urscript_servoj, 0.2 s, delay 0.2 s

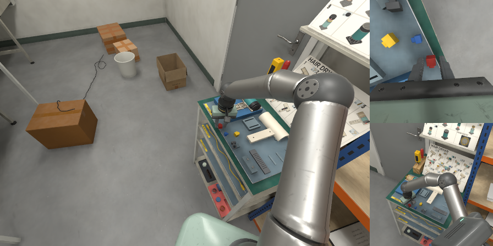R joints 1 53 35 91 -38 49 26, 569 215 854, 0 0 -100, -39 92 0, 33. Torso joints 541. Camera 2 179 1546, 58 24 -78, 38 -92 0
servoj([0.0233, 0.9268, 0.6106, 1.5893, -0.6625, 0.8467, 0.4500])
rq_move(179)
set_torso([0.541])

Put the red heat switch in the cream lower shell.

rq_move(221)
